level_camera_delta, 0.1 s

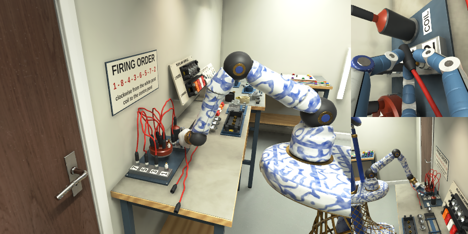R 20 546 1059, -24 46 85, 12 89 -45, 14, tips 0 -17 147, 13 7 148, -13 6 148. Base. Camera 623, -1 37 93, 100 3 0

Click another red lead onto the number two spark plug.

R500502499500500500486t500507496i496499499m504500498 B500500500
